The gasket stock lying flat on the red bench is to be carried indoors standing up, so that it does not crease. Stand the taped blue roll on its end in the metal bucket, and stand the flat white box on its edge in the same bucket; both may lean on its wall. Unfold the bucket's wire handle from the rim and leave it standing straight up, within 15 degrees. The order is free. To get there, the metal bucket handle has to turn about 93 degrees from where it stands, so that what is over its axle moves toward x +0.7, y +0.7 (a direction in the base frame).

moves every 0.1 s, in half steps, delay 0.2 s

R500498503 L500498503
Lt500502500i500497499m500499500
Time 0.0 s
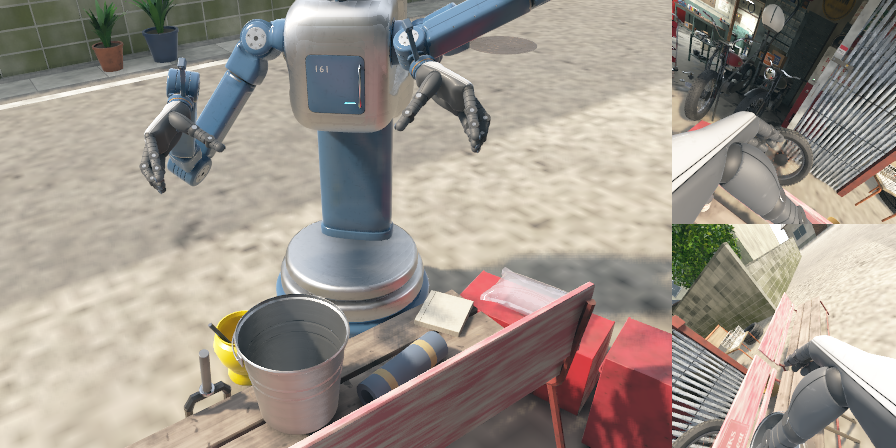C532 R405651567561541432421522443136t521485675i530648677m506649678r482650673l460647646e369711690 L549625547467548419407495535136t521515675i530352677m506351678r482350673l460353646e640560632

Lt500512495i500483492m500492495r500496498l500499499
Lt499523488i500473482m500482488r500487492l499492495
Lt501530480i500470475m500474481r500478484l499484489
Lt500525479m500476480r500467475l497474478
Lt500514487i500491489m500486486r500481482l496476476
Li500496494m500492491r500492491
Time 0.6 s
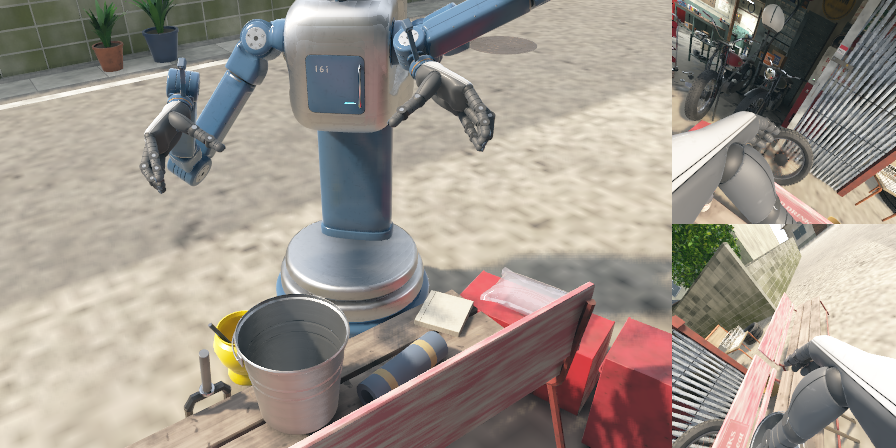C532 R405651567561541432421522443136t521485675i530648677m506649678r482650673l460647646e369711690 L549625547467548419407495535136t522540661i530323657m506329662r482332661l460342639e640560632

Lt500502496m500494494r500497495
Lr500496496l499495494
L501498501i500499499m500498498l499495494
L507502502501498501500
L516508499503496503500
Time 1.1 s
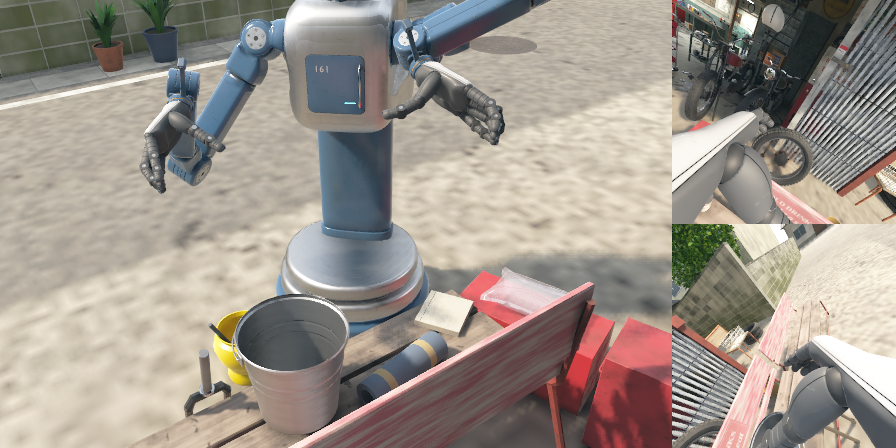C532 R405651567561541432421522443136t521485675i530648677m506649678r482650673l460647646e369711690 L549625547467548419407495535136t521552649i530316647m505315648r482315644l456323620e640560632

L527518497504494504500l500499499
L538526497507490507500e515514508
L550536497510488507500e519514512
L558542497512486510500e524520516
L567552498514482512500e529528516
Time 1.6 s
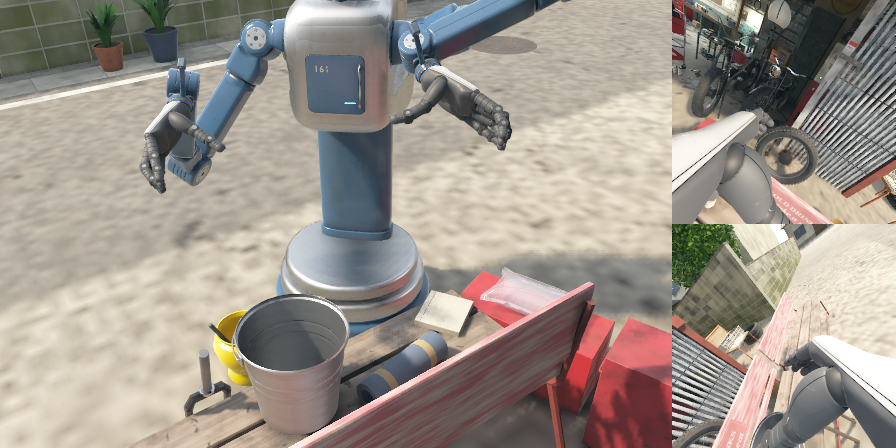C532 R405651567561541432421522443136t521485675i530648677m506649678r482650673l460647646e369711690 L555630546469550419405489530136t521552649i530316647m505315648r482314643l456321616e644564635

L574564502517480515500e532536519
L578574507518478516500e533538521
L582582511519476518500e533540524
L583592518521474519500e535544525
L581602525523472522500e536550527
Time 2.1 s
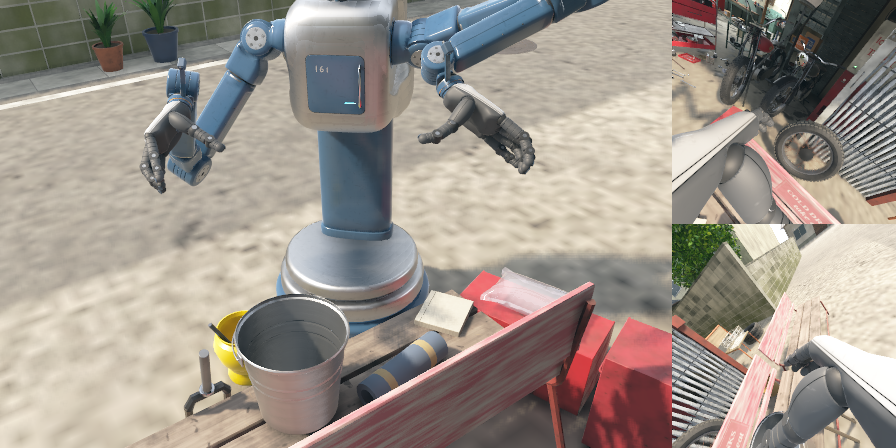C532 R405651567561541432421522443136t521485675i530648677m506649678r482650673l460647646e369711690 L576649546475558423404472510136t521552649i530316647m506315648r482314643l456321616e655574641

L580608532523470525500e535552528
L577610538522464529500e533556529
L574602543519450537500e532558531
L568594546514436544500e529562531
L559592548513426548500e523558530
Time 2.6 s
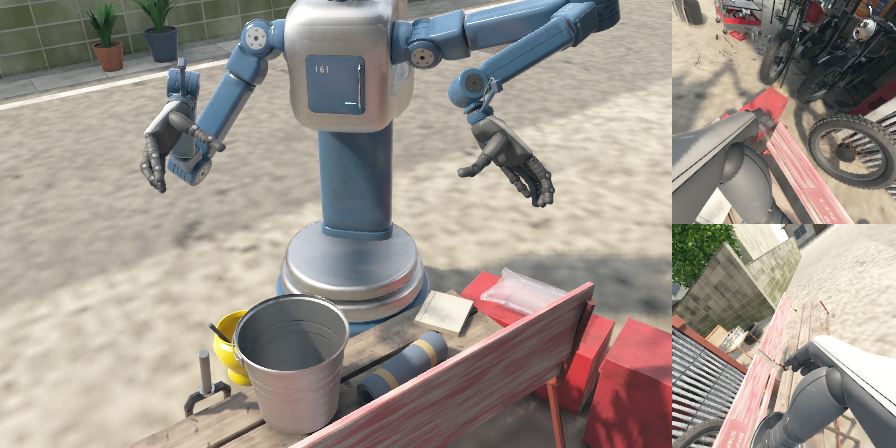C532 R406651567561541432421522443136t521485675i530648677m506649678r482650673l460647646e369711690 L594675552480566428414452480136t521552649i530316647m506315648r482314643l456321616e666592652

L545596554514422547500e520560525
L531596556516422546500e516564523
L515596560519424543500e515564522
Re500504497 L500598564521426543500e509572519
L484592565524430540500
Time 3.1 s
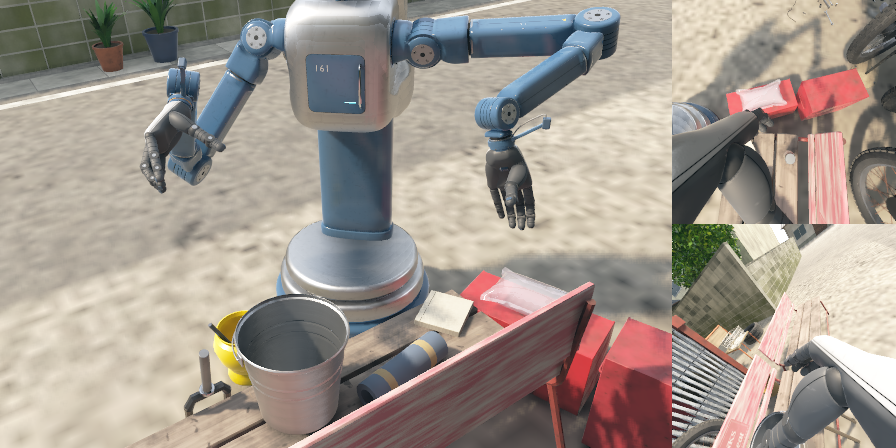C532 R406652567561541432421522443136t521485675i530648677m506649678r482650673l460647646e369711690 L607704566501571430480432430136t521552649i530316647m506315648r482314643l456321616e672612660

Re501502499 L470588564526432536500e502586514
L457582562529436533500
L445574558530440532500e494602508
L436568555532446531500e491592505
L432556548530450526500e487580498
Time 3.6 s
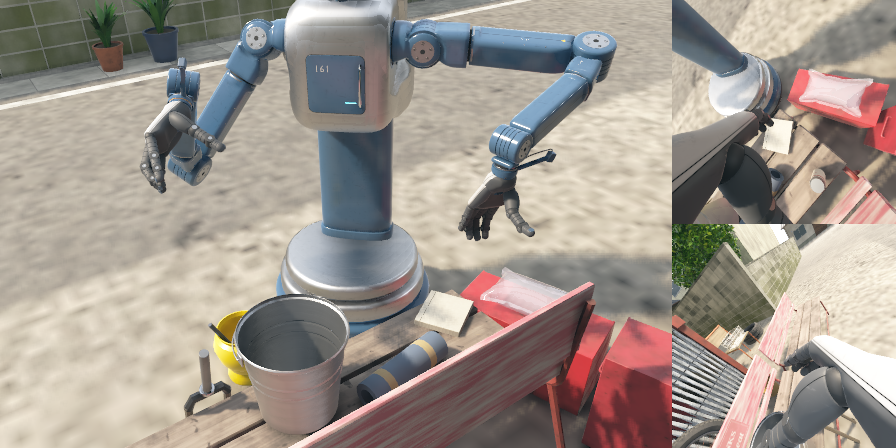C532 R406651567561541432421522443136t521485675i530648677m506649678r482650673l460647646e369711690 L599727582512588454546454424136t521552649i530315647m506315648r482314643l456321616e672632663

L431546543529456522500e485574495
L432536539529462519500e483568494
L438530534528466518500e483560494
L443524529525470515500e485550492
L448518524519476512500e486542494
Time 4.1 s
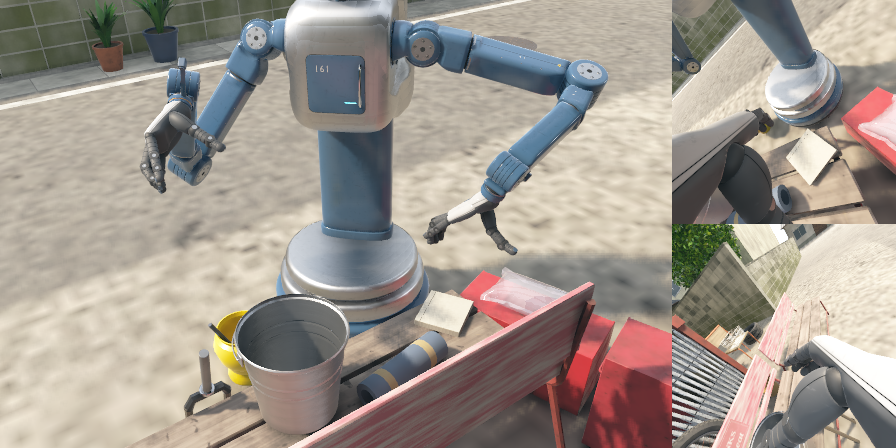C532 R405651567561541432421522443136t521485675i530648677m506649678r482650673l460647646e369711690 L584739594508598481578482439136t521552649i530315647m506315648r482314643l456321616e669649662

L456512520517482509500e487534493
L466508516514486509500e489526494
L477504511510490507500e490522495
L487500507e494512497
L494498503501500501500
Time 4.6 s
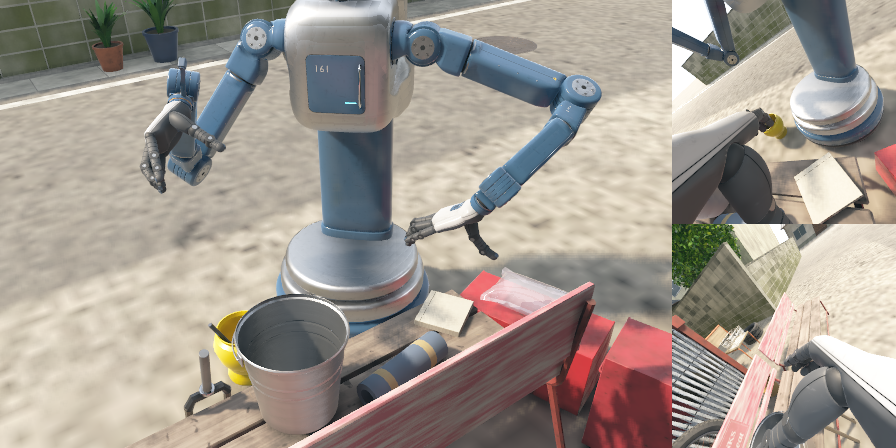C532 R406651567561541432421522443136t521485675i530648677m506649678r482650673l460647646e369711690 L571744600500600499589499454136t521552649i530315647m506315648r482314643l456321616e666656661

L499496501500500500500
hold
hold
hold
hold
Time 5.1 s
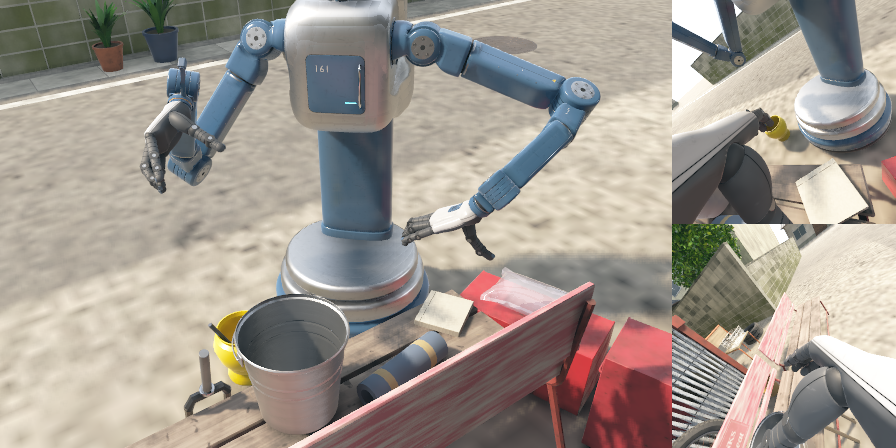C532 R406651567561541432421522443136t521485675i530648677m506649678r482650673l460647646e369711690 L571744600500600500589500455136t521552649i530315647m506315648r482314643l456321616e666656661

hold
L500496503
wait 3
R506498500496494504500t500503501i500497501m500497500r500497500l500498501 L499520501t501496503i500503504m500503504r500504504l501504505
R514498498491486508500t500506501i500493501m500493500r500493500l500495503 L499544501t501492506i500507508m500507508r500507508l502507509
R521500496487478512500t500510501i500490501m500490500r500490500l500493504 L498566504t501491509i500510510m500510510r500510510l503509510
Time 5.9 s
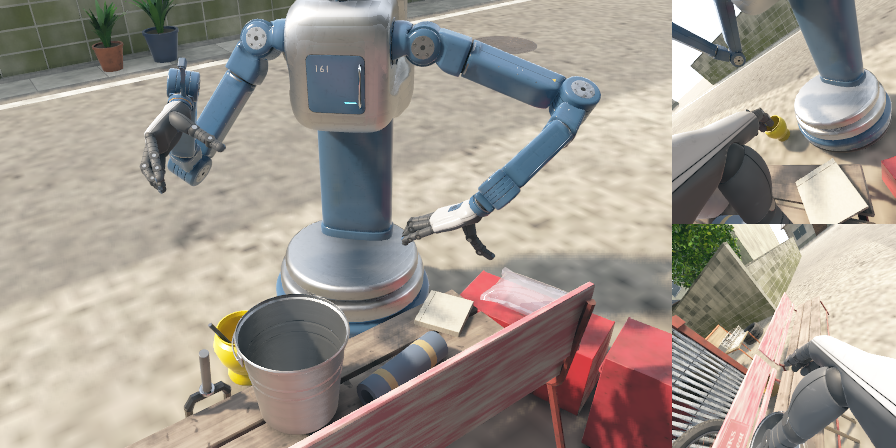C532 R406651567561541432421521442136t521485675i530648677m506649678r482649673l460646646e369711690 L571745600500600500589500455136t521551650i530316648m506315649r482315644l456322618e666657661

R526502495484474515500t500510500i500490500m500489500r500490500l500494503 L500574503t500489510i500511510m500511510r500511510l502508508
R528502495481470515500t500510500i500491500m500489500r500490500l501493503 L500584503t500490508i500511510m500511510r500511510l502509509
R531500495481470515500t500510500i500491500m500490500r500490500l500494503 L498590504t500490506i500511509m500511509r500511509l501508508
R531500492480470516500t500511500i500490500m500490500r500489500l500494502 L500584503t500492505i500511509m500511509r500511509l501508507
R534498493480468516500t500506500i500491500m500495500r500495500l500495502 L500574503i500505504m500505504r500505504l500504503
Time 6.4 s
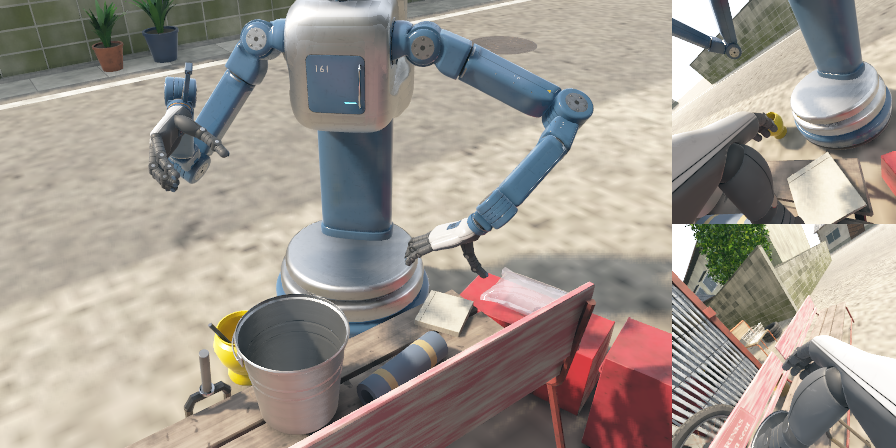C532 R413652565570541441434504425112t521499677i530633678m506633678r482634673l461634652e366710696 L571763600500600501589501455136t521537662i530331663m506330664r482330659l460335632e661669662

R533500494480468516500t500505500i500496500m500495500r500495500l500497501 L501558501t500497502i500504503m500504503r500504503l500503502
R530498494481472515500t500501500i500501500m500499500r500496500l500496501 L498544504499502499500t500498501
R517498498487482510500t500509500i500497500m500497500 L499522501t500497501i500502501l500501501
R507498502t500501500i500499500m500499500r500499500l499502500 L499506501t500499501i500504502m500503501
Rt500504500i500498500m500498500l499504499 Lt500504498i500501501m500500501
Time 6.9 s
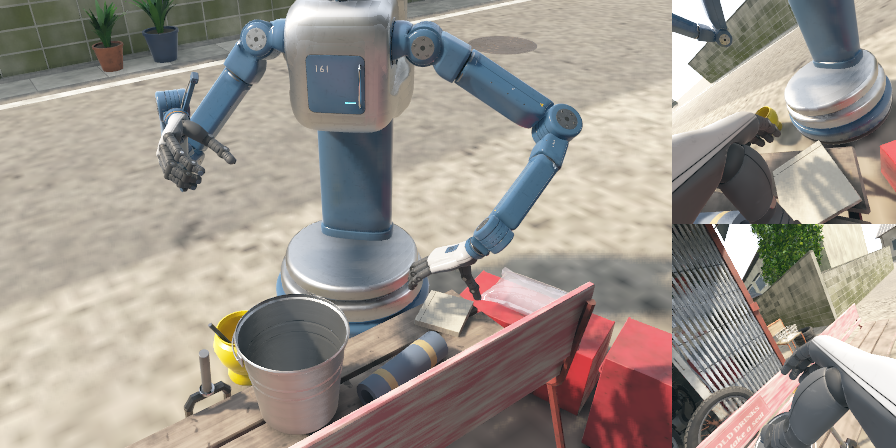C532 R422652563578544454457483411095t522509677i530625678m506625678r482624673l462624656e361706698 L571779600500600501589500454136t522528668i530340670m506339671r482339666l460342638e656678662

Rt500498500m500498500 Lt500500501m500499500
Lm500499500
Lt500497501i500499499
Rl500501500
R500496503
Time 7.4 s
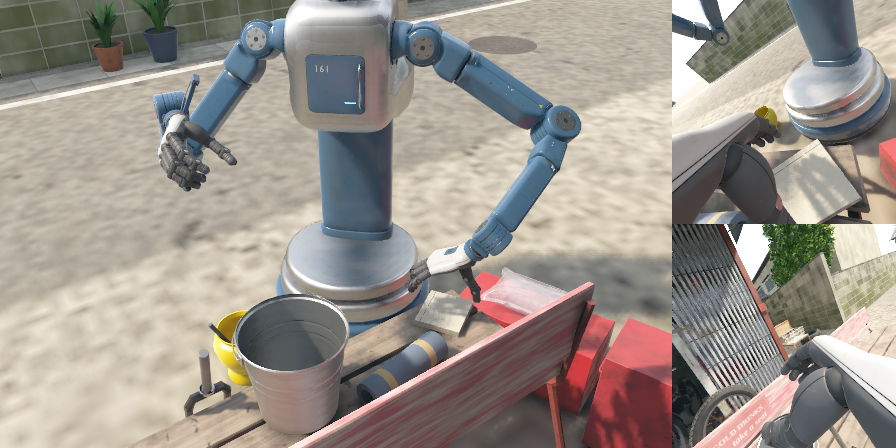C532 R422652564578543455458482411090t522511677i530622678m506622678r482623673l461626655e361707698 L571780600500600500589500454136t521527669i530341671m506339671r482339666l460342638e657678662

Rl500499500
hold
hold
Rl500502499 L499526501t500498502i500503502m500504502r500503502l500503502
Rl500502499 L500554503500498500500t500498501i500501501m500502501r500504503l500503503
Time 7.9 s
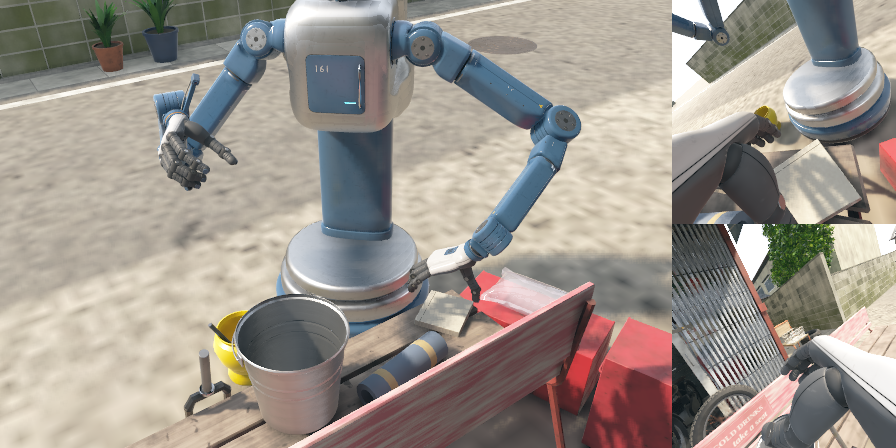C532 R422652564578543455458482411090t521511677i530622678m506622678r482623673l462621657e361707698 L571780600500600500589500454136t521526668i530340670m506339671r482339666l460342638e657678662

Rl500502499 L501572504t500488504i500506502m500504501r500503502
Rl499502499 L501568501t500498501i500502501m500501501
Rl499504499 L499556501t500495502i500504502m500502501
L500542503t500488503i500507503m500504501
L500522503t500503499i500499500m500500501
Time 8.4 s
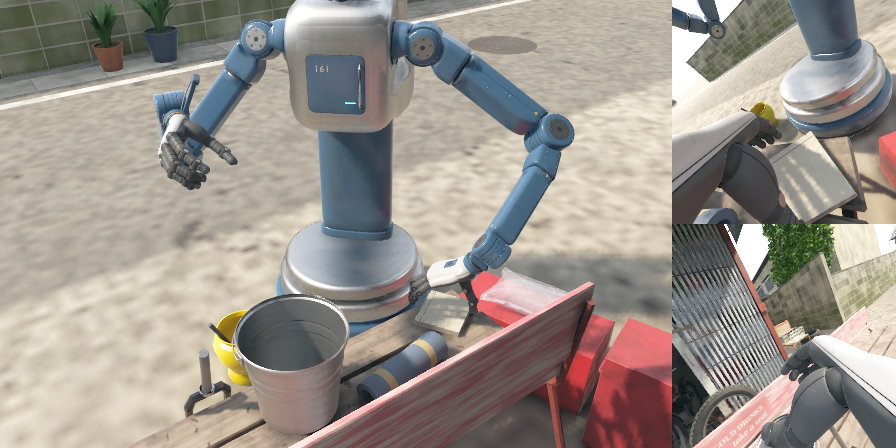C532 R422652564578543455458482411090t522511677i530622678m506622678r482623673l463616658e361707698 L571794600500600501589501455136t521520671i530344672m506343673r482343668l460345641e651686663

Rl499504499 Lt500507498i500497499m500499500
Rl499503499 Lt500510498
hold
Lt500500501i500501500m500502501r500501501l500502501
Rl499506499 Lt500495502i500504503m500505503r500505503l500505503
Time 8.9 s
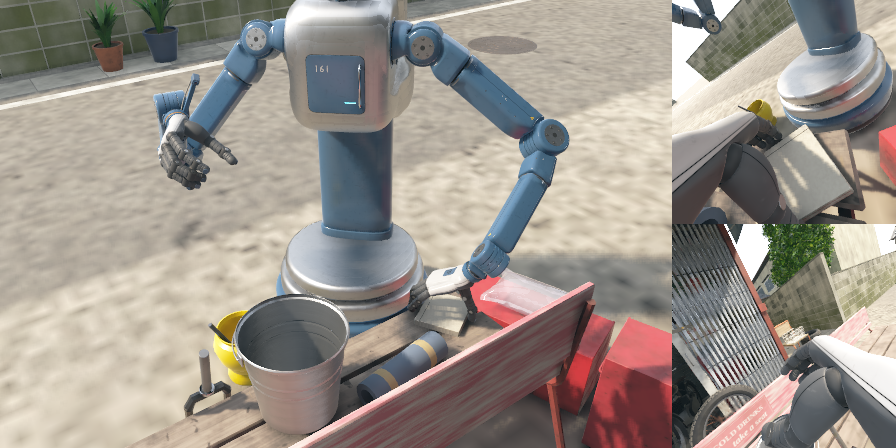C532 R422652564578543455458482411090t522511677i530622678m506622678r482623673l463616658e361707698 L571799601500600500589500455136t521524671i530344673m506344674r482343668l460346641e650688663

Lt500491504i500507505m500508504r500508504l500507505
Lt500490504i500510505m500510503r500510503l500508505
Lt500490503i500512503m500511501r500511502l500508505
Rl499503499 Lt500490502i500511501m500511500r500506501l500507504
Rl499503499 Lt499500500i500501500m500500501r500505500l500504502
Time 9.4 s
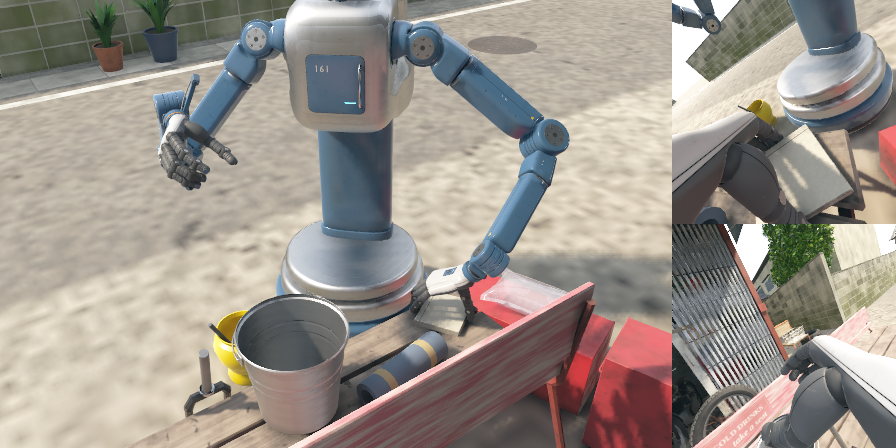C532 R422652564578543455458482411090t522511677i530622678m506622678r482623673l462620657e361707698 L571799601500600500589500455136t521515675i530352677m506354678r482352672l460354647e650688663

Lt500491502i500501501m500500501
Rl499506498 Lt500484504i500505503m500502501r500501500
Lt500481504i500508503m500504500r500502501
Lt500479505i500512503m500510500r500503501
Li500515503l499499500
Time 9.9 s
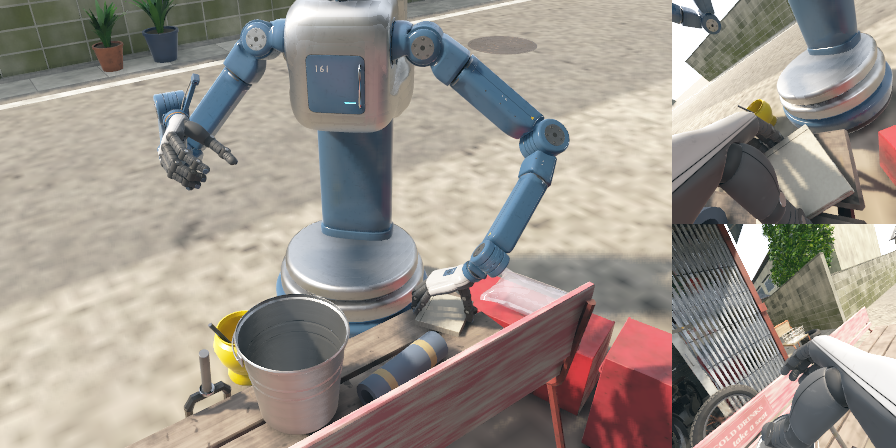C532 R422652564578543455458482411090t522511677i530622678m506622678r482623673l462620657e361707698 L571799601500600500589500455136t522513676i530354678m506356678r482356672l461363651e650688663

Lt500479505i500514502r500502500l499500500
Li500511502m500506500
hold
L501498501
R507502502497494503500 L501484501501496501500
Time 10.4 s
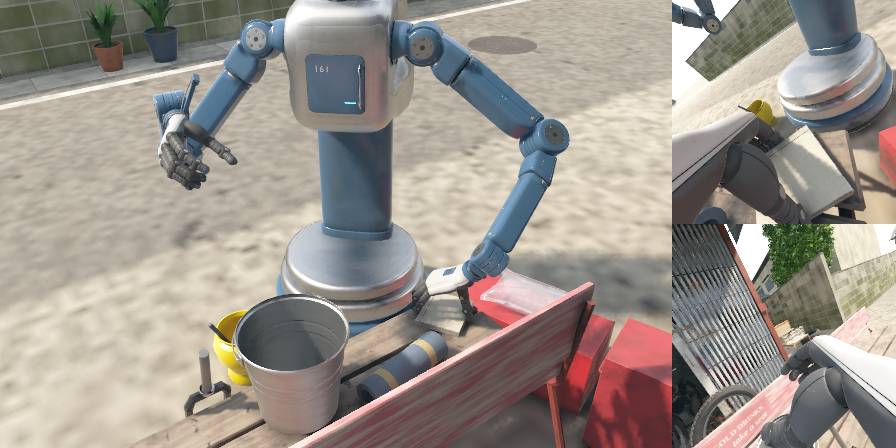C532 R422652564578543455458482411090t522511677i530622678m506622678r482623673l463620657e361707698 L571798601501600500589500455135t522514676i530358678m506358678r482358673l460363651e650688663

R514506500494490505500 L500466500503494503500
R520508498491486508500 L499446499505492506500
R524510499490482510500 L499432499507490507500
R527514497488478511500 L499420496510484507500t499478505r500503500
R530514497487478512500 L496416493513478507500e521470505
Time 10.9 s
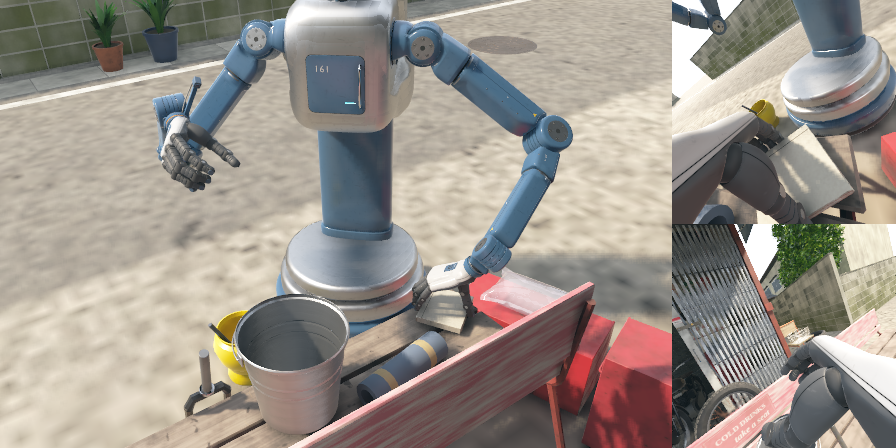C532 R426654563580545460469475408090t522511677i530622678m506622678r482623673l463620657e359705698 L571789601498600503592503460134t522513676i530357678m506358678r482358673l460363651e654683664

R533514497485478514500 L490422490517474512500
R533514497485476514500 L486434488518470513500
R531516495485476514500 L486444485519468512500
R534514495486476511500 L485450484519468512500
R534516495487476512500 L483452485521470513500
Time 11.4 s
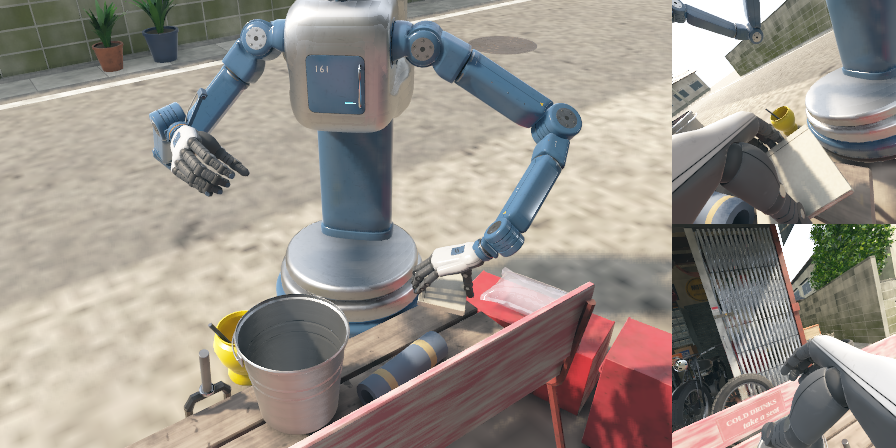C532 R434658562581550471490463408090t522511677i530622678m506622678r482623673l463620657e357702694 L568772599488598513597515481134t522513676i530357678m506358678r482358672l460363651e659676665

R534514495485476514500 L485452487519470515500
R533514497485476514500 L486452485518468513500
R534514498486476511500 L485454487518468513500
R535514497487476512500 L485454487518468513500
R534514495485476514500 L483454488518470513500
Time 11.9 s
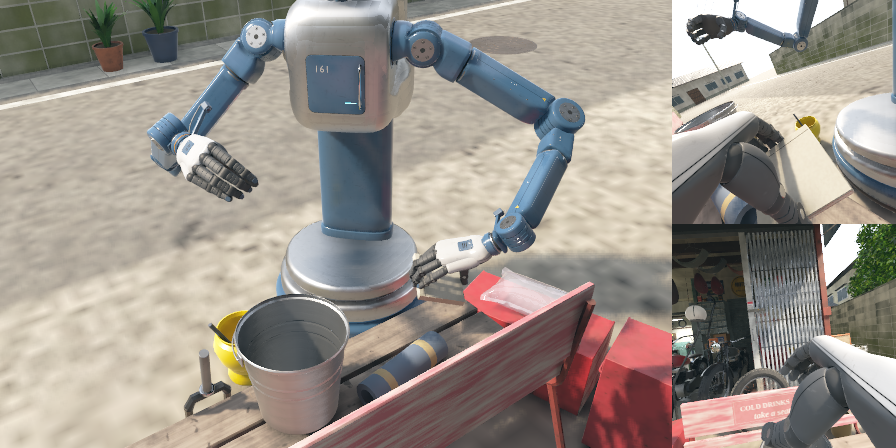C532 R444663561580557482517451415090t522511677i530622678m506622678r482623673l463620657e359701686 L563759595469592526595527515134t521513676i530357678m506358678r482358672l460363651e661673668

R534514495485478514500 L483452488518470513500t499479505i499509502m500508501r501504501
R533514497487478512500 L483452488518468513500e508492517
R534514498487476512500 L482454487518468513500
R534514495485476514500 L478454485518468513500
R535516497485476514500 L471456481518470513500
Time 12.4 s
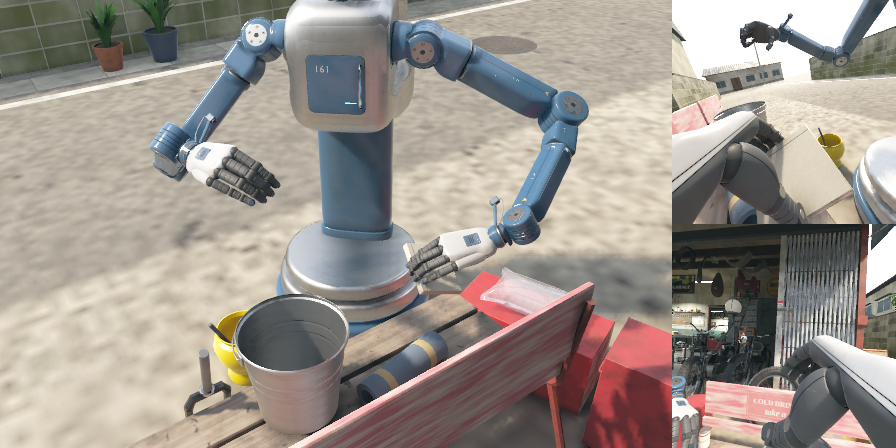C532 R453668560575565492540444427090t522511677i530622678m506622678r482623673l463620657e364700676 L558747592451582529583533545134t521513676i529357678m506358678r483358673l460363651e664669672

R535514497485476514500 L465456478518470513500
R534514498487476512500r500499500 L460458475518468513500
R533512497487478512500 L456458470518468513500
R534512498485478514500 L447458467518468513500
R535514497485476514500 L442458464518468513500
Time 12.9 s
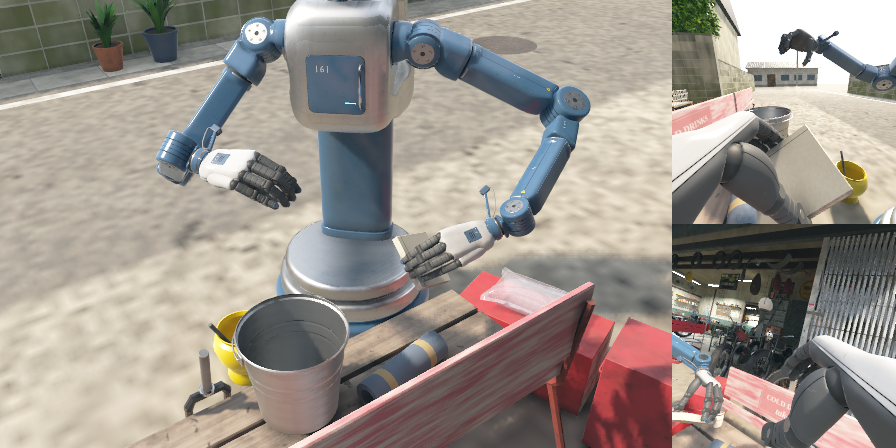C532 R462673559568573499561442446090t522511677i530622678m506622678r482623673l463620657e370698664 L548736585435571527563530571134t521513676i529357678m506358678r483358673l460363651e665667673

R535514497485476514500 L436460461517468512500
R535514497487478512500 L433462458515468513500
R530510499488480511500 L439466461512472510500
R524508499490484510500 L449472469511478509500e488506467
R520506501491486508500 L453474473508480509500e488502464
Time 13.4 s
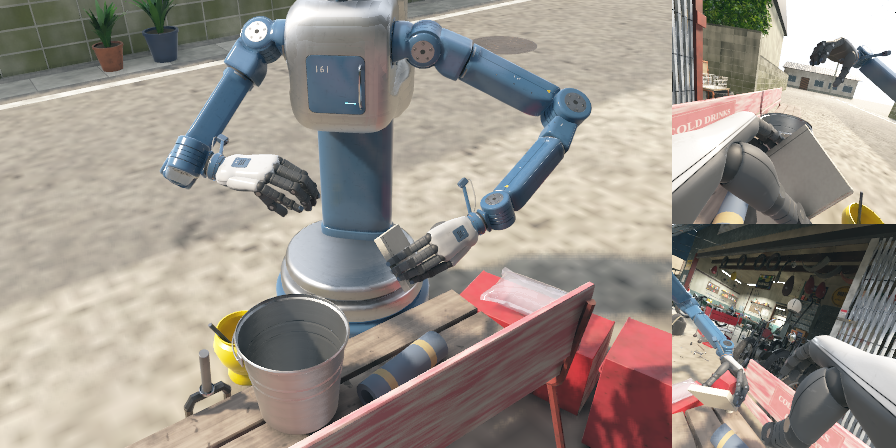C532 R470677558560580502575444465090t522511677i530622678m506622678r482623673l463620657e376695654 L533727575422560520541523588134t521513676i529357678m506358678r483358673l460363651e663667666

R517506501493488507500 L457480477507482507500e490494460
R514504500494490505500 L467482482504486504500t501479505r500503501e493482457
R511502500496494504500 L472484485503490503500e494476456
R510502502496494504500 L475486488503490503500e496468452
R507502502496494504500 L476486487506490503500
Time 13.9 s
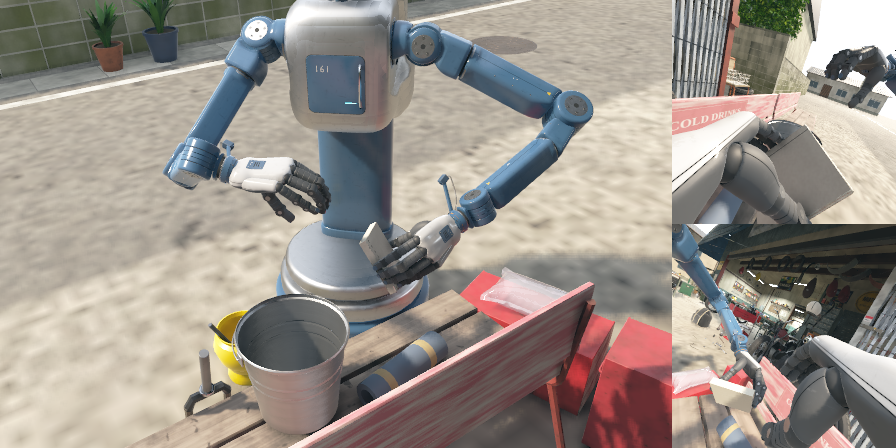C532 R475679558554584504582448478090t522511677i530622678m506622678r482623673l463620657e379692648 L523722569416553513526518595135t521513676i529357678m506358678r482358673l460363651e662663656

R508502500494492503500 L479486487506490503500
R510502502496492504500 L476484487506490503500
R513504502496492504500 L474484484506488503500
R514504500494490505500 L468482481507488504500
R517506501494490505500 L465482481507488504500e480498461
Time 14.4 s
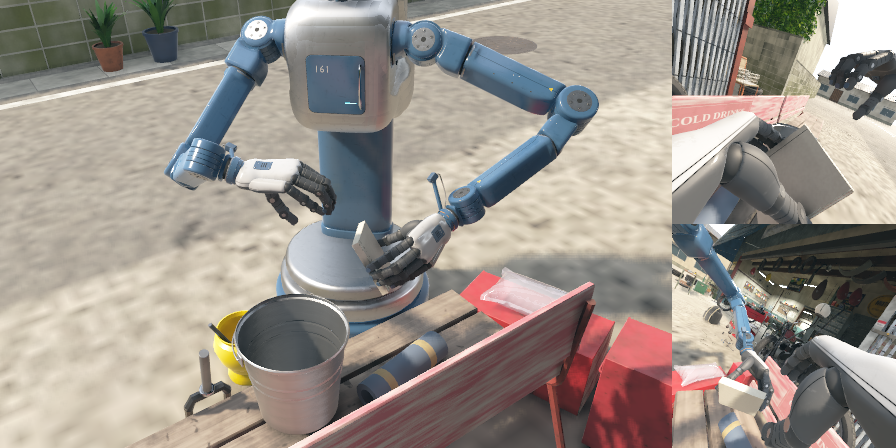C532 R477681557551586504585450485090t522511677i530622678m506622678r482623673l463620657e381690645 L516719565414550508516513598135t521513676i529357678m506358678r482358673l460363651e660655644

R517504501493488507500 L464482479507486504500i501508501r500502500e477512467
R520506501491486508500 L460480478508484506500e473518465
R523506501490486507500 L453476473510482507500e469524464
R521508502493488507500 L453478476510482507500e468530469
R514506500493490507500 L461482482508486506500e472530477
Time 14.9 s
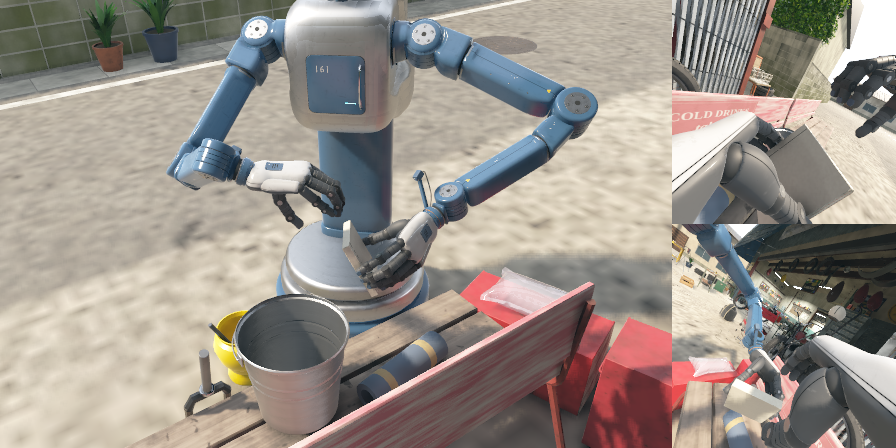C532 R482683557545589504589455498090t522511677i530622678m506622678r482623673l463620657e386688640 L507715558411545500503506600134t521513676i529357678m506358678r482358673l460363651e654657636

R507500502496494504500 L479488492504492502500e483522488
Le492510494
L501496501500498500500
hold
R499498501 L499496501
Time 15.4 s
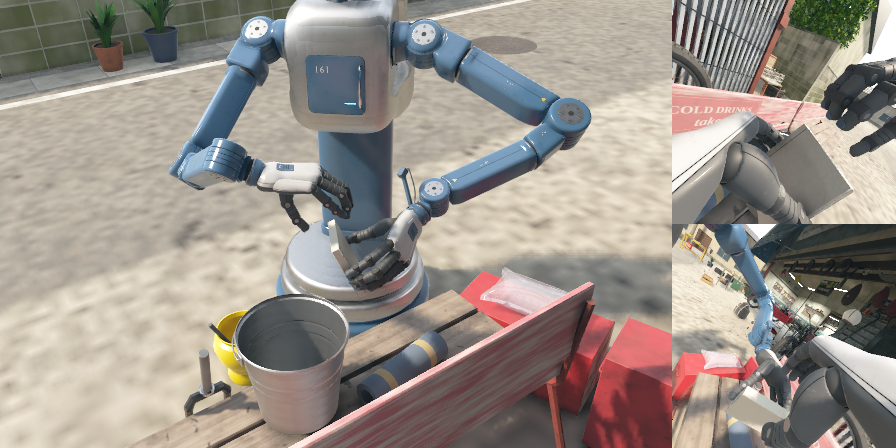C532 R484685557542591503591458505090t522511677i530622678m506622678r482623673l463620657e387686637 L500712554410542495495501600134t521513676i530357678m506358678r482358673l460363651e651661633

R501502501t500502500m500498500r500498500l498507498
R511520503t500506500i500496500m500495500r500495500l498503498
R523540503499498501500t500509500i500492500m500492500r500492500l499499498
R531554504t500510500i500490500m500490500r500490500l499495499
R531554504497498503500t500511500i500489500m500489500r500489500
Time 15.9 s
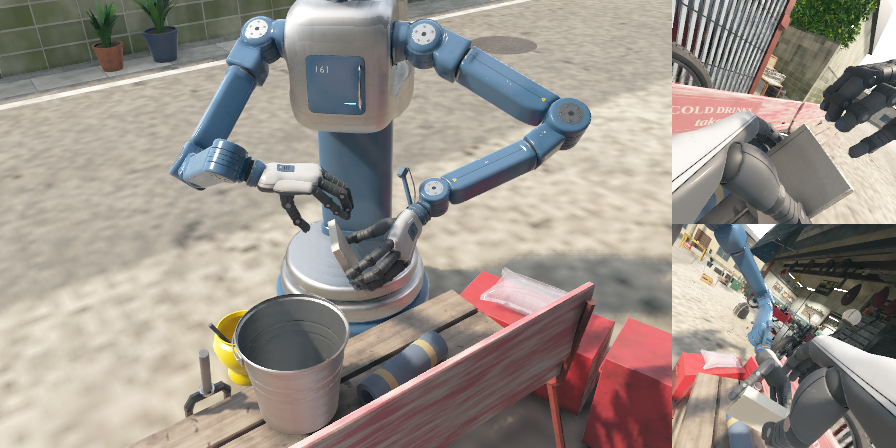C532 R486688557542591503591458505084t522514677i530620678m506619678r482619673l462620657e389688638 L500712554409542495494501600134t521513676i530357678m506358678r482358673l460363651e651661633

R527550505t500510500i500489500m500489500r500489500l499495499 Lt499480505r501503501
R520536503t500509500i500489500m500489500r500489500l500493499
R510518502t500509500i500489500m500489500r500489500l500491500
Rt500509500i500490500m500489500r500489500l500490500
Rt500510500i500490500m500489500r500489500l500489500
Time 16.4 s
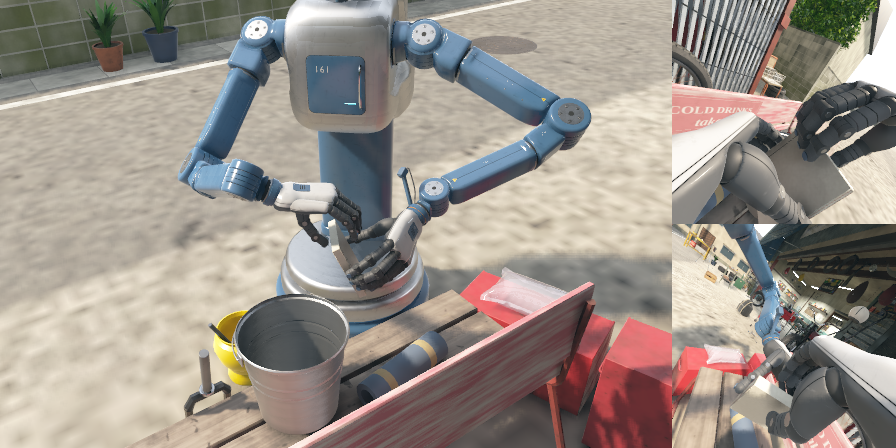C532 R493700557540591503591460506051t522530677i530602678m506601678r483602673l461611655e393692639 L500712554409542495494501600134t521513676i530357678m506358678r482358673l460363651e651661633

Rt499510500i500489500m500489500r500490500l500489500
Rt499510500i500489500m500489500r500490500l500489500
Rt500498500i500493500m500494500r500495500l500490500
R500498503i500494500m500495500r500495500l500490500 Lr500502500
Rt500504499i500498499m500500499r500494500l500489500 L497498503
